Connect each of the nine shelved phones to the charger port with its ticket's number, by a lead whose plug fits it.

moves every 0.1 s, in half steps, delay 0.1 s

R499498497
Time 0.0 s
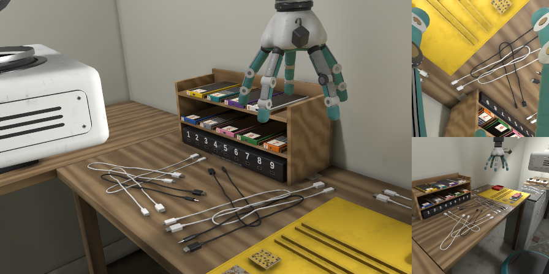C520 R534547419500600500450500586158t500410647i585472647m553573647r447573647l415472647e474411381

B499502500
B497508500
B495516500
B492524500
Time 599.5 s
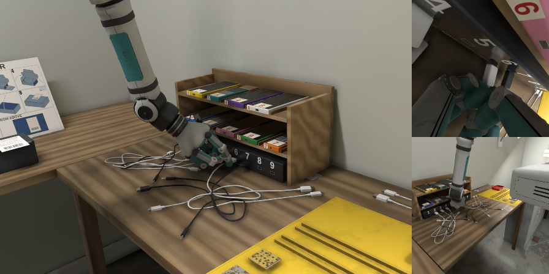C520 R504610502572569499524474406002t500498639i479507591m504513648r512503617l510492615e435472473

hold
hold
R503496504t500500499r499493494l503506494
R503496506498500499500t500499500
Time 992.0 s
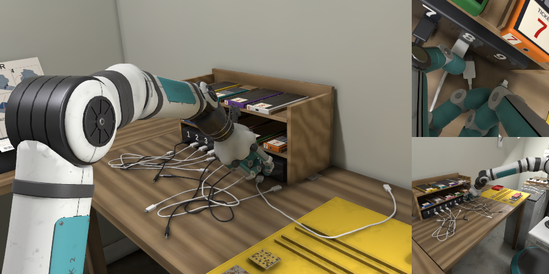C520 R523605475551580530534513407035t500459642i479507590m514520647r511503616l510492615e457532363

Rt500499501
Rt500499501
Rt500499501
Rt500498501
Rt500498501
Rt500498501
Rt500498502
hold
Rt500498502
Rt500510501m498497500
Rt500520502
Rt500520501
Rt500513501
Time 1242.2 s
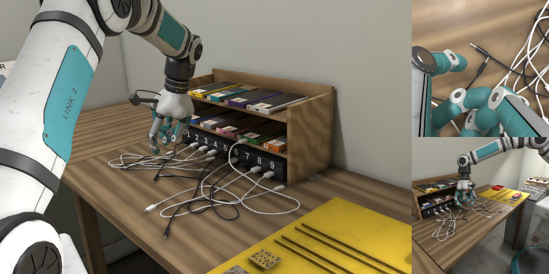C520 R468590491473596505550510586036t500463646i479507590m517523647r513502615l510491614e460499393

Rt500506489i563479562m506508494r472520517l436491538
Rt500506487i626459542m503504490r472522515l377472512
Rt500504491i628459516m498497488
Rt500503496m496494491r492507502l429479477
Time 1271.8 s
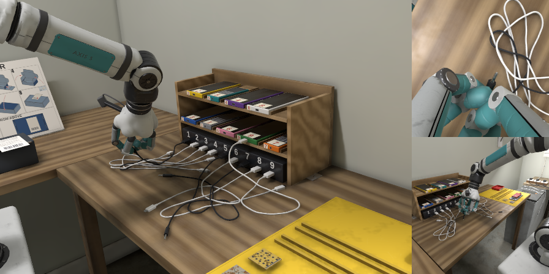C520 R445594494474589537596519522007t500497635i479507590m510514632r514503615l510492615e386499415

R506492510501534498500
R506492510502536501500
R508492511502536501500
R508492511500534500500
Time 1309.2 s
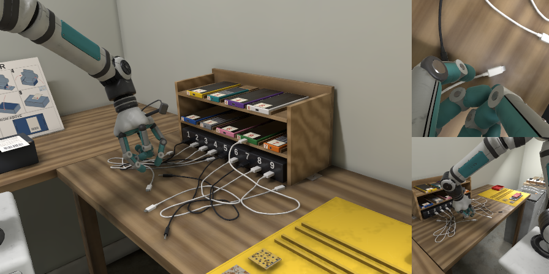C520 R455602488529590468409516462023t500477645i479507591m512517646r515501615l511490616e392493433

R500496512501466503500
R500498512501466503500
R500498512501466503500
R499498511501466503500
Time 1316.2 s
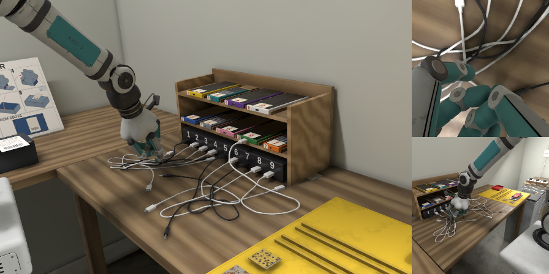C520 R456603506521594527514525404023t500477645i479507591m512517646r515501615l511490616e391482426

R500498500481502485500
R501500498486502488500
R501498498493502492500
hold
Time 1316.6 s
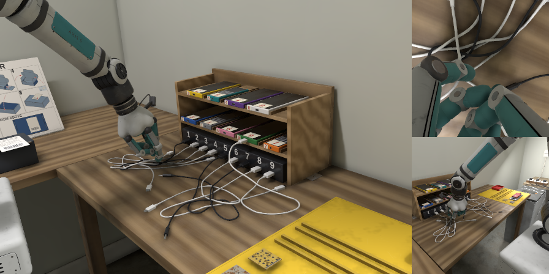C520 R456603505532594512515507401023t500477645i479507591m512517646r515501615l511490616e391483430

hold
hold
hold
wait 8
R504508497497498505500
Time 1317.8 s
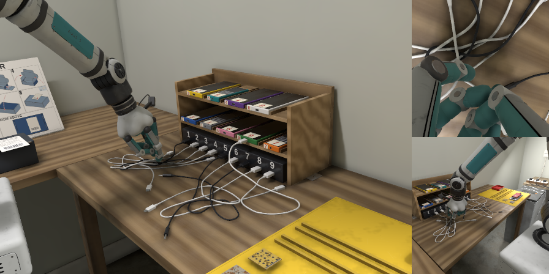C520 R456603505533594512514507401023t500477645i479507591m512517646r515501615l511490616e391483430

R509518500494496510500
R512526500495494513500
R512526500495496513500
R505522498
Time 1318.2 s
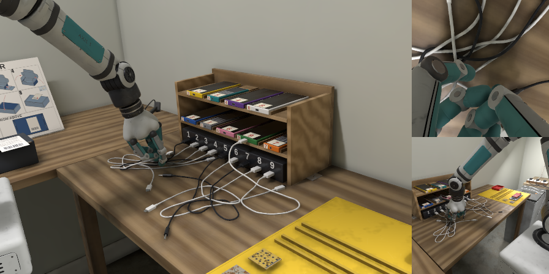C520 R458609506524597508517504402023t500477645i479507591m512517646r515501615l511490616e396485435

R502516497
R502508492500498500500
R505504487
R511500481500496500500
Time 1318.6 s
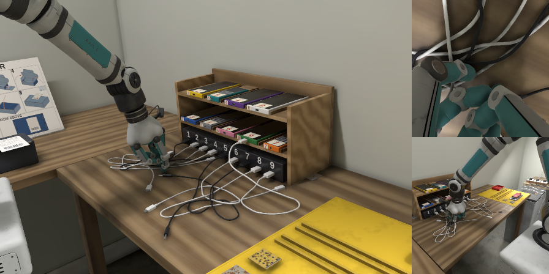C520 R459611505523597508518504402023t500477645i479507591m512517646r515501615l511490616e398486436

R516498475500494500500t500501500
R519498470500492500500t500503498
R520498468500492500500t500504497
R520498468500490500500t500502498
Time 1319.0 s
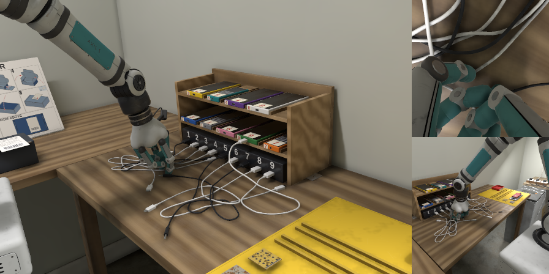C520 R462611500522597509523504403022t500478644i479507591m512517646r515501615l511490616e398485434

R520498468501490498500t500499501
R520498468501490498500t500497502
R519498470500490500500t500497502
R515498474500490500500
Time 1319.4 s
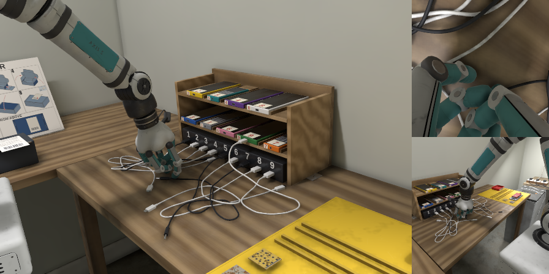C520 R468611493522597511531504405022t500478645i479507591m512516646r515501615l511490616e399484431

R511498481t500499501
R504498489500498500500
Rt500501500
Rt500505496
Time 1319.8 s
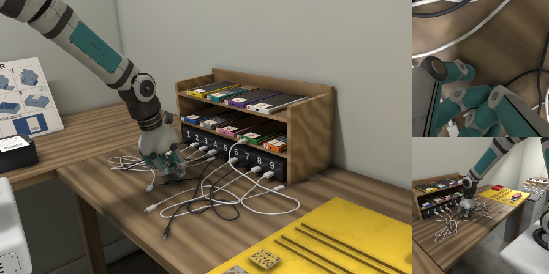C520 R469611490521597512534504406023t500476646i479507591m512516646r515501615l511490616e399484430

Rt500508493
Rt500504496
Rt500500501
R501496498t500500499
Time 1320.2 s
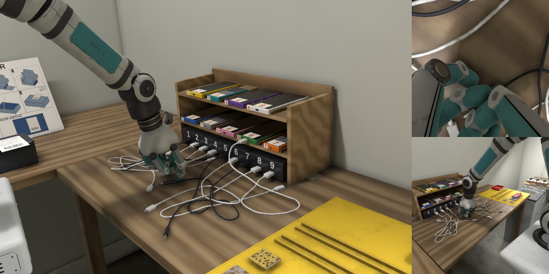C520 R469611490521597512534504406019t500483640i479507591m512516646r515501615l511490616e399484430

R501488498
R499478497500498500500
R499472502500492500500t500501498
R499474506499486502500
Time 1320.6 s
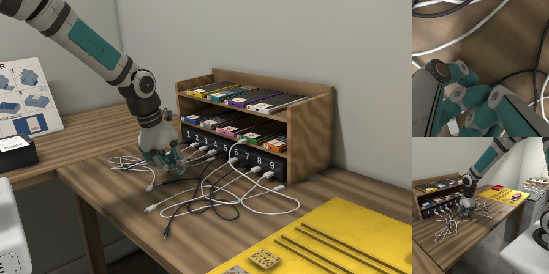C520 R469608490521597512535504407019t500483639i479507591m512516646r515501615l511490616e398484429

R500484509501478503500
R500492512501472503500
R499496513499468502500
R499496513498466503500
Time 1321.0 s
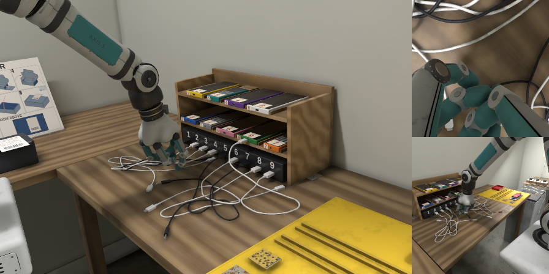C520 R469605494517597515554504416018t500484638i479507591m512516646r515501615l511490616e398484428

R501498514500468504500
R501498514500468504500
R499496513499468502500
R499496513499468502500
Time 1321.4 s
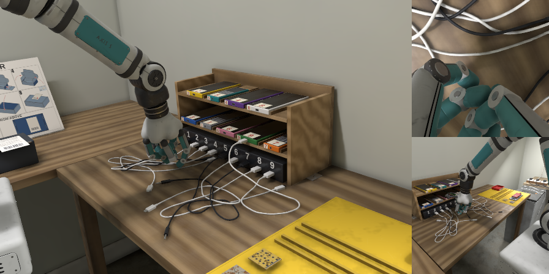C520 R469605497510598517571505430018t500484638i479507591m512516646r515501615l511490616e401485430

R498496515499468502500t500499501
R501496514498468503500
R499496513498468503500
R499496513499468502500
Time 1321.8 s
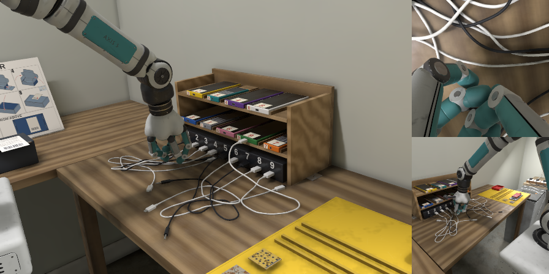C520 R469605501503598518588506452019t500483639i479507591m512516646r515501615l511490616e404486433

R499496511499474502500t500500501
R499498506499482502500
R501498503t500499501
R500496500500498500500t500499501
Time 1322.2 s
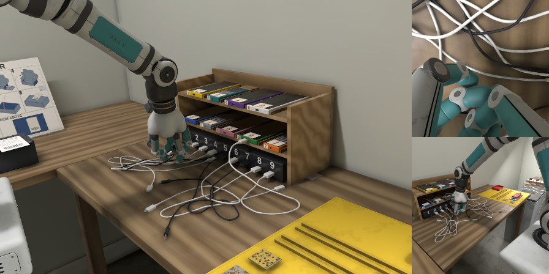C520 R469605503500599517594506465019t500483640i479507591m512516646r515501615l511490616e406487435

Rt500499501
Rt500499501
Rt500509501m494492499
Rt500513502m494492500
Rt500510502m494492499
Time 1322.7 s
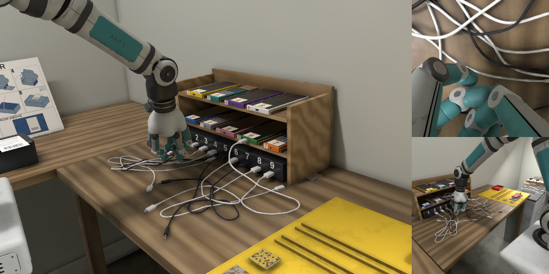C520 R469604503500599517594506465018t500483641i479507591m511515646r515501615l511490616e405487435

Rm497496500
Rt500502499
Rt500502499
hold
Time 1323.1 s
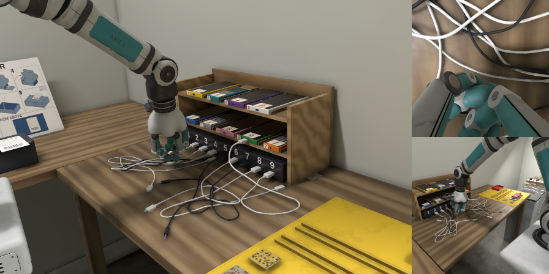C520 R469604503500599517594506465004t500494643i479507591m506508647r515501615l511491616e405487435

Rt500502499
Rt500501499
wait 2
R499502502501492498500
R497506505501484494500
R497510510502478492500
R496512511502472492500
